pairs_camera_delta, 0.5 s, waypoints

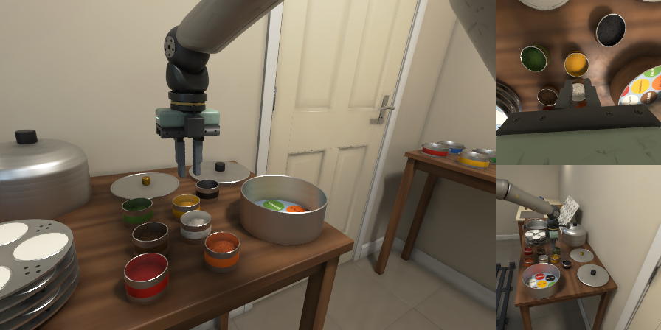R -119 9 512, -6 94 33, 86 -12 49, 20. Camera 306, 7 -94 -33

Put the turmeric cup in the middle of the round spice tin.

position x=-10 y=+34 z=+21 rotation rx=+0.2 ry=-0.1 rz=+0.2
